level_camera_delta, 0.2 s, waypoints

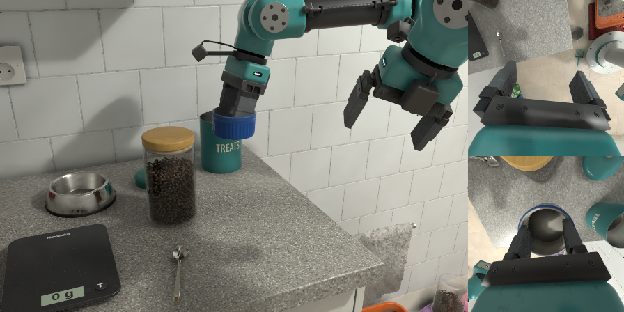R 1 259 855, -27 95 -13, -43 0 90, 55. L 213 198 587, -27 90 34, 95 30 -5, 94. Camera 1374, 0 38 92, 100 0 0

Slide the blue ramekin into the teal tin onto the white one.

R494499551499509502511 L500500500
